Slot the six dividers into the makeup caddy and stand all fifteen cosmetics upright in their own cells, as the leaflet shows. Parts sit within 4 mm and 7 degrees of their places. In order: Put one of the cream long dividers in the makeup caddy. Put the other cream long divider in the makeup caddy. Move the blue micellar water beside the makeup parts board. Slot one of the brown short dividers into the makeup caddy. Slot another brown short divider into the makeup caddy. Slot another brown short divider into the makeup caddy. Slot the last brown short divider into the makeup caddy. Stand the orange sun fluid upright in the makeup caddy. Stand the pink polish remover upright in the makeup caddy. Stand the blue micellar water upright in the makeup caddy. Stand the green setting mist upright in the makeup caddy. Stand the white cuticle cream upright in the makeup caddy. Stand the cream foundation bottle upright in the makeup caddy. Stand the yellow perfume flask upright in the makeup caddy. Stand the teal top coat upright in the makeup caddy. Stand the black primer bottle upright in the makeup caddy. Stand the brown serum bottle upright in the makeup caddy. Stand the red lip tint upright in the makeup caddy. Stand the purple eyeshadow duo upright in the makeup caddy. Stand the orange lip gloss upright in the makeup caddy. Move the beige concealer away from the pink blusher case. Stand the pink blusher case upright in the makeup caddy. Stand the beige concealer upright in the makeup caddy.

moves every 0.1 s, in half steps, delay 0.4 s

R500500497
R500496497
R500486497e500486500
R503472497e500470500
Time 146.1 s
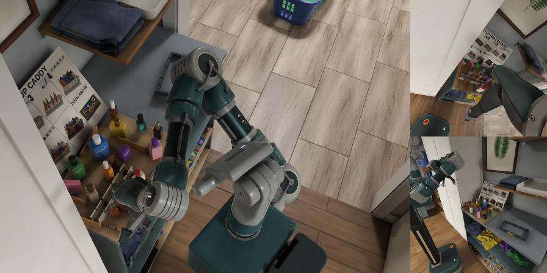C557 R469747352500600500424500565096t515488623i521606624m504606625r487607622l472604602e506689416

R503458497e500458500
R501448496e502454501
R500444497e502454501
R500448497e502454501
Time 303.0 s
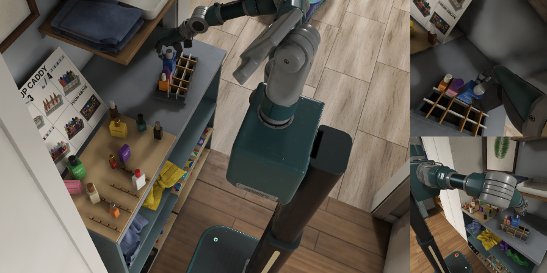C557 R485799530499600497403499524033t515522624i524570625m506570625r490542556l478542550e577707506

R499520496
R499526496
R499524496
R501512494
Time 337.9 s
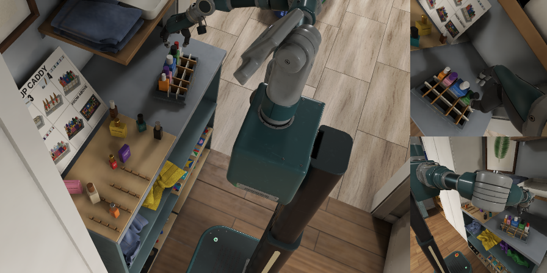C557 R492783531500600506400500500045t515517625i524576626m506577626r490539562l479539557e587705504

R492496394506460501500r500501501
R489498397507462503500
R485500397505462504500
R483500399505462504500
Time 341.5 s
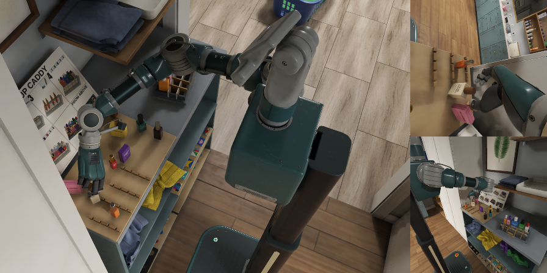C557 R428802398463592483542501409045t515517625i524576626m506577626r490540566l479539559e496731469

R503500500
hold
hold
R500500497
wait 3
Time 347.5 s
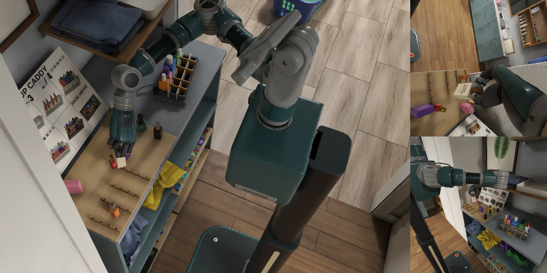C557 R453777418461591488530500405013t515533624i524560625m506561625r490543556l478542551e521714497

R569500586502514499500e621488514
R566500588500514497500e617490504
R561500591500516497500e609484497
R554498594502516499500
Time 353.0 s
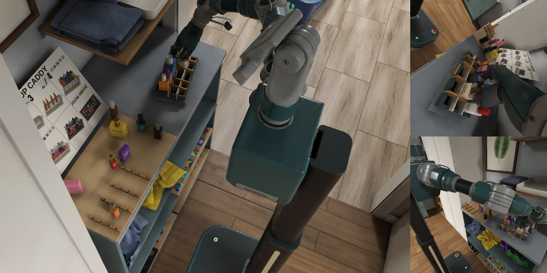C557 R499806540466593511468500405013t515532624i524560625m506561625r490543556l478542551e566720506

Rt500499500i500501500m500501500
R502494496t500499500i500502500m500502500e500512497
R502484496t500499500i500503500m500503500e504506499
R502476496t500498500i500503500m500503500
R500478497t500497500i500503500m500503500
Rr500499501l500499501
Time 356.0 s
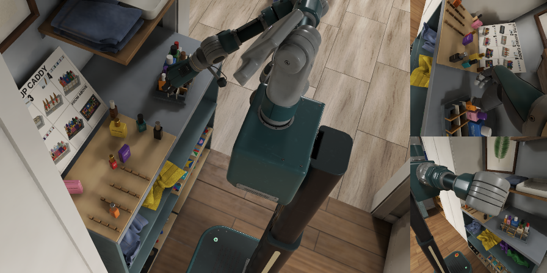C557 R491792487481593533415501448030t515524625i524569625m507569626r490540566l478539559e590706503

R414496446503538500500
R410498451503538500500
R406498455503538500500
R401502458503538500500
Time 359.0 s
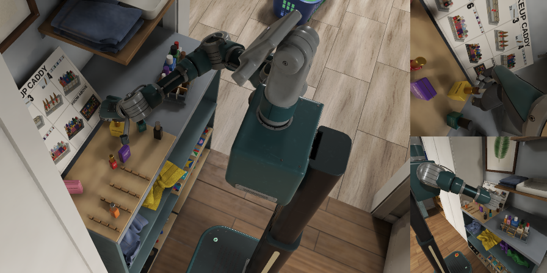C557 R442804461509591540402500521030t515524625i524569625m507569626r490540566l478539559e526746488

hold
hold
Rt500503500i500498500m500496500
Rt500506500i500495500m500494500
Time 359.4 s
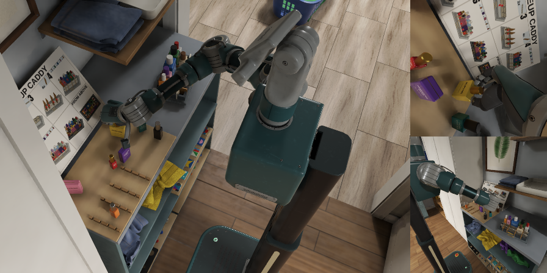C557 R442808461509591540402500521030t515524625i524569625m507569626r490540566l478539559e527748486

hold
Rt500505500i500495500m500494500
Rt500504500i500495500m500494500
Rt500505500i500495500m500494500
Rt500501499i499499500m500498499
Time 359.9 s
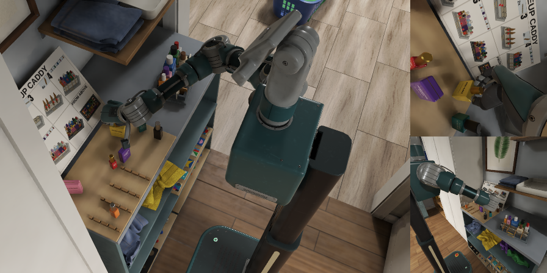C557 R442808461509591540402500521023t515528625i524566625m507565626r490540566l478539559e527748486

Rt501510497i499497499m499496498r500500499
R502496496t502519493i498493497m499492495r500500497l501501498
R500490497t502524491i498489496m499489494
R500482497t502522492r500500497l501501497
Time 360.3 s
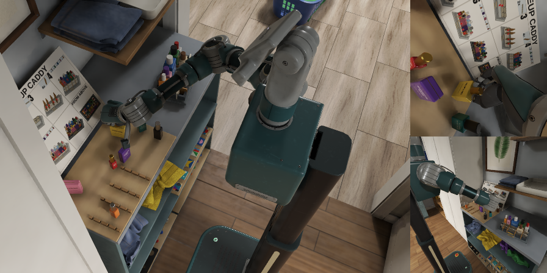C557 R442808461509591540402500520016t515530625i524562626m507560626r490540566l478539559e527747486

R502478499i498488496r500500497
R502478499m500490496l500500498
R502484499t501521492r500500497l500500498
R500492497l500500498
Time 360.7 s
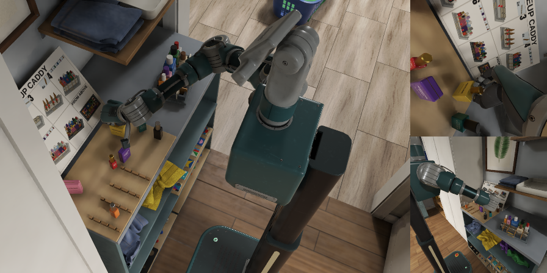C557 R442807461509591540402500520013t516533624i523562625m506559625r490540563l479540557e527747487

Rr500501497l500501498
hold
R500496497m499489495r500501498l500501498
R500484497
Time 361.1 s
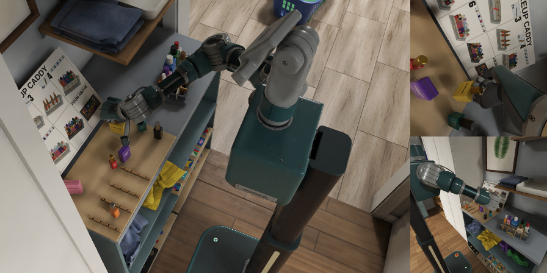C557 R442804461509591540402500520013t516533624i523562625m507559625r490540560l479540555e527746487

R502466496r499501498l500501498
R503444498e495472514
R509426499502496499500
R530418500500488500500
R557424503499478498500
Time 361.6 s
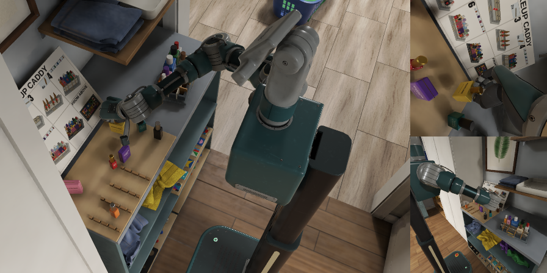C557 R442803461509591540402500520013t516533624i523562625m506559625r490541557l478541552e526746488

R580444508499470498500
R587466511498464501500
R588486513497464500500
R585494515499464498500
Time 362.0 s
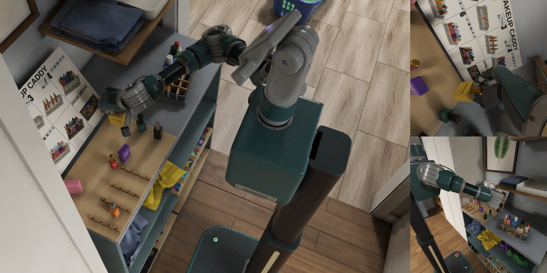C557 R444789461507591541401500517013t516533624i523562625m506559625r490542556l478542551e528739492

R582498517499462498500
R579500520497462500500t500521493r500501500
R573500526497464500500
R568500529497464500500
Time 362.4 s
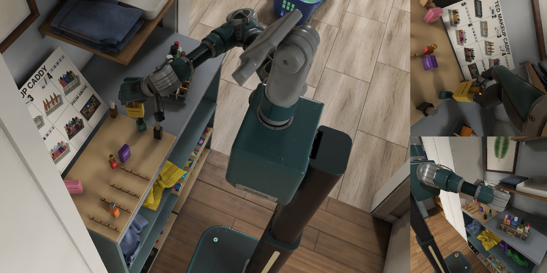C557 R461781464497592540400500493013t516533624i523562625m506559625r490542556l478542551e547731502

R562500534497464500500
R555498539499464498500
R546498543499464498500
R539498543497466500500
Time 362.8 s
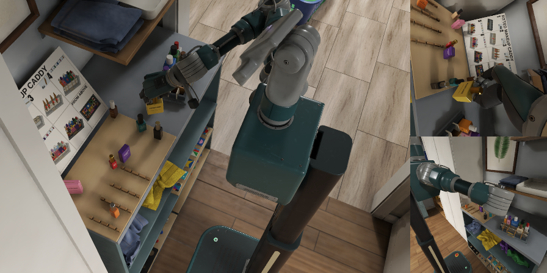C557 R477781468487592537406500467013t515533624i523562625m506559625r490542556l478542551e571719506

R532498548498470501500
R526498550500470500500
R522500551499470498500
R520500555499468498500
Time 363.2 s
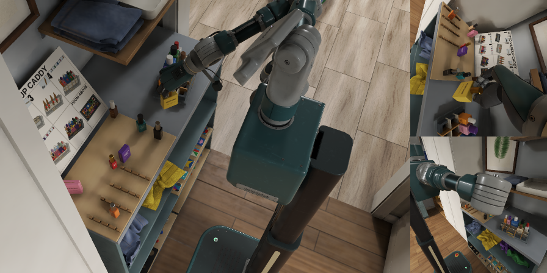C557 R488781476479593531417501444013t515533624i523561625m506559625r490543556l478542551e588706504

R517498564499466498500
R513498569499462498500
R507498574497462500500
R503498579498462501500
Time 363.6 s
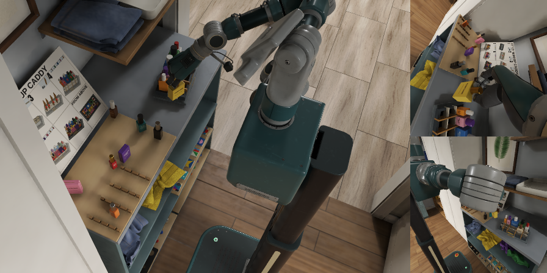C557 R494781487474593525431500427013t515533624i523561625m506559625r490543556l478542551e594700501

R501498583500462500500
R499504584502462499500
R499516580500466497500
R497536561500474497500
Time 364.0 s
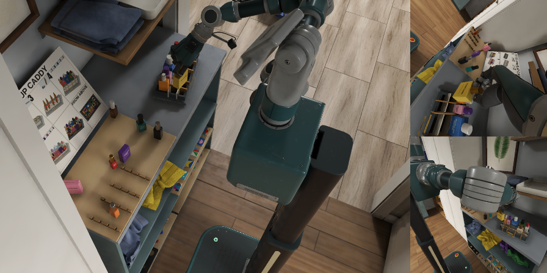C557 R497781504468594515455499411013t514533624i523561625m506559625r490543556l478542551e591703503

R498554538502482499500e444534508
R502554516e457524506
R502538503502498499500
R505520496
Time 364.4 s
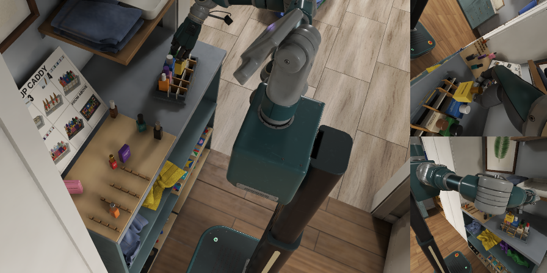C557 R496782520466594507477498403013t514533624i523561625m506559625r490543556l478542551e582709505

R502506496
hold
hold
hold
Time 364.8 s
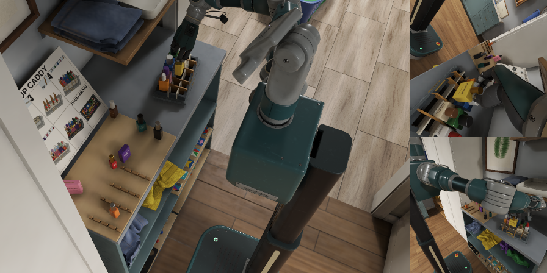C557 R496792525466594504485498401013t514533624i523561625m506559625r490543556l478542551e574714506

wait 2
R498502504499504498500
R495506511498506497500
R496506508
hold
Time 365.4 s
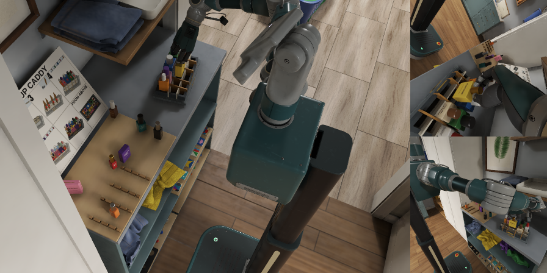C557 R496793525466594504485499401013t514533624i523561625m506559625r490543556l478542551e573715506

R500498497
hold
hold
hold
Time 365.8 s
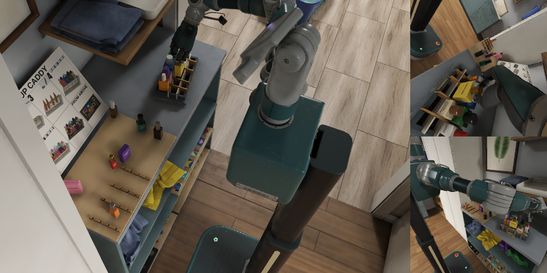C557 R495795527468595504482498402013t514533624i523561625m506559625r490543556l478542551e571716506

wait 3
R503498498499500498500
R503502498
R502506496
R501510494
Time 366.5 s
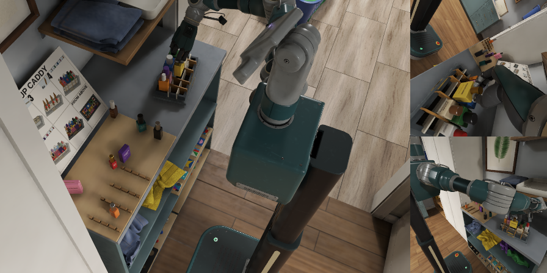C557 R495795527468595504482498402013t514533624i523561625m506559625r490543556l478542551e571716506

R502510496
R502510496
R503512498
R500522497
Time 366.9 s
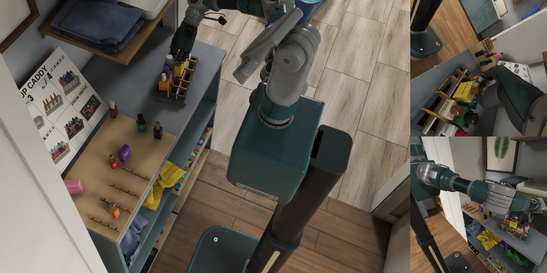C557 R495796527468595503482497402013t514533624i523561625m506559625r490543556l478542551e570717506

R500530497
R499534496
R502530496
R502520496
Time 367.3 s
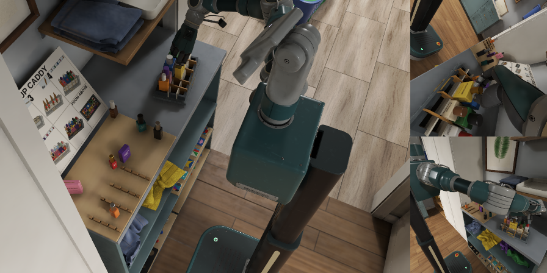C557 R495799527469595503482497402013t514533624i523561625m506559625r490543556l478542551e569718506

R503508498
R500500497
R502500496
Rt503521492m499490496
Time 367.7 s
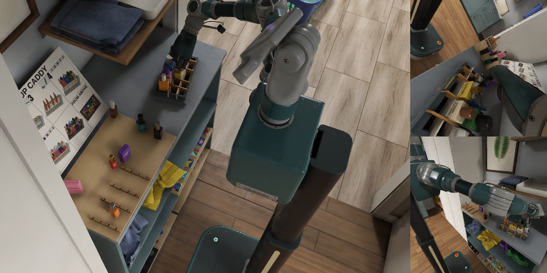C557 R495807527469595503482497402013t514533624i523561625m506559625r490543556l478542551e566722506

hold
Rt502516495i499491497m500493497
Rt501505499i500497499m501497499
R500498497t500499500i500501500m501500500
R500496497t500499500m500501500
R500494497t500498500i499502500m500502500
R499480496t500498500i500502500m500503500
R499462491501502502500t500495500i500506500m500507500r500499501l500499501
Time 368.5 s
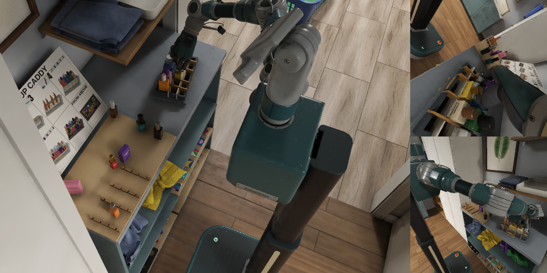C557 R495807527468595503482497402014t514532624i524562625m506560626r490543556l478542551e566722506

R494440482501506502500t500494500i500507500m500508500r500497503l500500503
R488428469501510502500t501495500i500504500r500498506l500499503
R475426452501518502500r500499504l501498506
R463432433501526502500r500500503l501498503
R456450416501532502500r500500502l500500503
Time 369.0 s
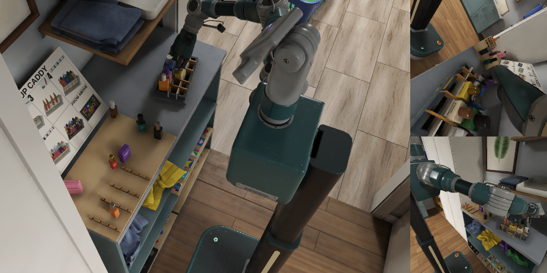C557 R495803527468595504481498402021t514529625i523565625m506564626r490542556l478542551e568720506

R453466408502534503500r500500502l500500502
R452480406502536503500r500500502
R453488408502536503500r500500502
R454496410502536503500r500500502l501500501
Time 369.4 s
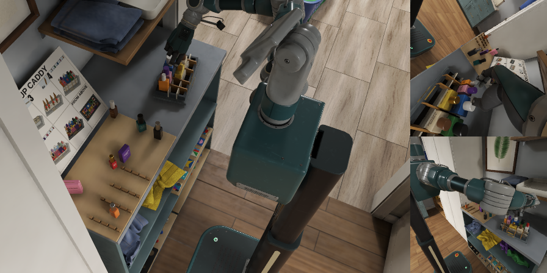C557 R489787516468594510467499406031t515524624i523569625m506570626r490540562l478540557e579711506

R455498411502534503500r500500502e479504505
R458502415502532503500
R458506419502530503500l500499501
R460518418502530503500
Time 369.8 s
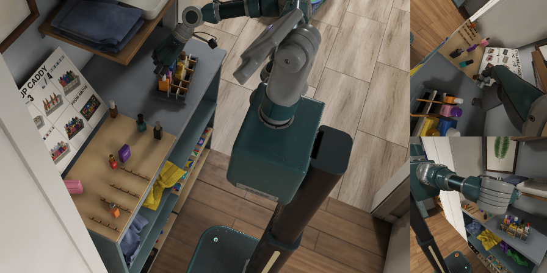C557 R480784500470594519446500416031t515524624i523569625m506570626r490540564l478540558e580710506

R457532417504532502500
R460542425504530502500
R469554444502524503500
R481558464502516503500
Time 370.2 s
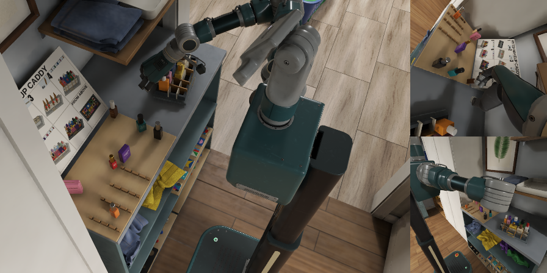C557 R471785484474593527429501430031t515524624i523569625m506570626r490540566l479540559e574713507

R493552480501508502500
R499536491
R500518497
hold
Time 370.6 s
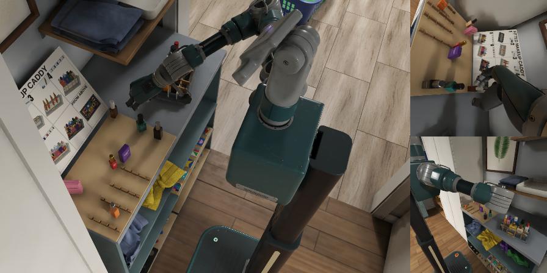C557 R463793469479592534416501445031t515524624i523569625m506570626r490540566l478539560e561724505

hold
hold
R502498496
R502498496500502500500
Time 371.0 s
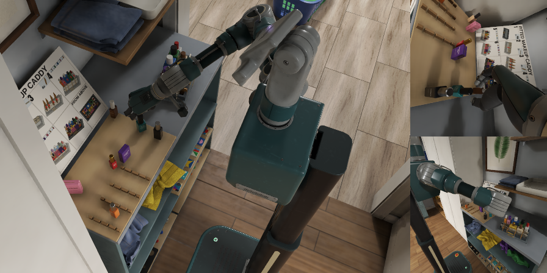C557 R462802467480591535414501448031t515524624i523569625m506570626r490540566l478539560e558730504

hold
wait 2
R503508498502502499500
R506520498502504499500
R505532496
